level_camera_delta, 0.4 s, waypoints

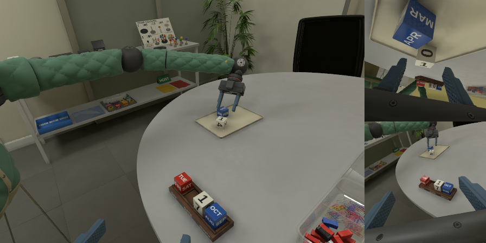R -75 267 160, 22 28 93, 97 -1 -23, 110. L 168 461 876, -36 71 -61, 86 0 -52, 62. Base. Camera 535, -4 51 86, 100 7 0

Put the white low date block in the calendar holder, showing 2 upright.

R500500500 L477547459 B500500500
